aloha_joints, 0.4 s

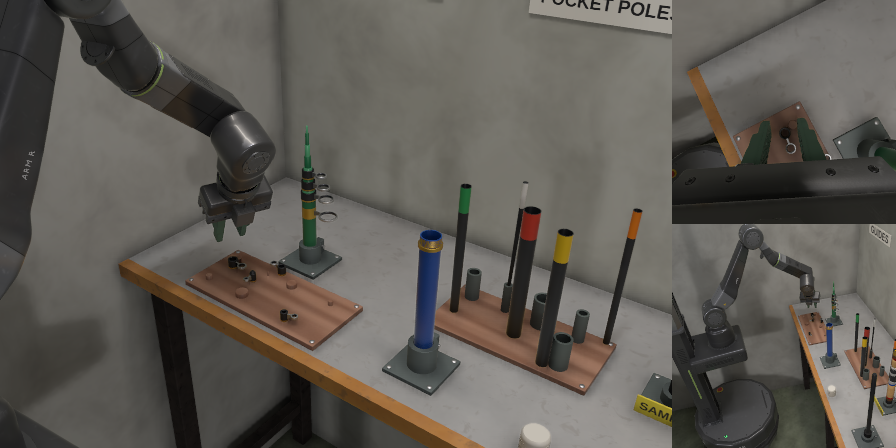R joints -2 44 82 35 43 98, 614 57 82, 23 40 -89, 87 -49 0, 31. Torso joints 423. Camera -174 -658 691, 74 46 -49, 53 -85 0
[-0.040, 0.774, 1.439, 0.609, 0.759, 1.707, 0.29, 0.423]

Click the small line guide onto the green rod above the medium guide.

[-0.043, 0.782, 1.532, 0.725, 0.549, 1.807, 0.29, 0.423]
